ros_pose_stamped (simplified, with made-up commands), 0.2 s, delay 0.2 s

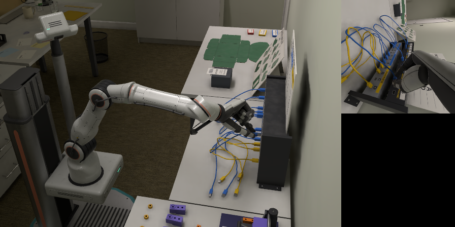R 822 42 201, 76 3 -64, -1 100 4, 0, tips 22 53 177, 22 83 178, 10 65 88, -14 61 80, -31 59 72. Base. Camera 846 -1270 1144, -22 81 -55, 97 24 -3
pose: {position: {x: 0.8216, y: 0.0420, z: 0.2005}, orientation: {x: 0.006, y: 0.907, z: 0.019, w: 0.422}}
gripper: {position: 0.0000}
thumb: {thumb_x: 0.0217, thumb_y: 0.0526, thumb_z: 0.1766}
index: {index_x: 0.0224, index_y: 0.0829, index_z: 0.1782}
middle: {middle_x: 0.0096, middle_y: 0.0645, middle_z: 0.0884}
ring: {ring_x: -0.0141, ring_y: 0.0611, ring_z: 0.0795}
little: {little_x: -0.0311, little_y: 0.0594, little_z: 0.0720}
base: {forward: 0.0000, left: 0.0000, turn_left: 0.000}

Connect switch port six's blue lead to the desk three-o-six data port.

pose: {position: {x: 0.8305, y: 0.0417, z: 0.2002}, orientation: {x: 0.007, y: 0.906, z: 0.020, w: 0.423}}
gripper: {position: 0.0004}
thumb: {thumb_x: 0.0228, thumb_y: 0.0609, thumb_z: 0.1742}
index: {index_x: 0.0237, index_y: 0.0738, index_z: 0.1753}
middle: {middle_x: 0.0095, middle_y: 0.0645, middle_z: 0.0882}
ring: {ring_x: -0.0143, ring_y: 0.0615, ring_z: 0.0792}
little: {little_x: -0.0304, little_y: 0.0592, little_z: 0.0727}
base: {forward: 0.0002, left: 0.0001, turn_left: 0.000}
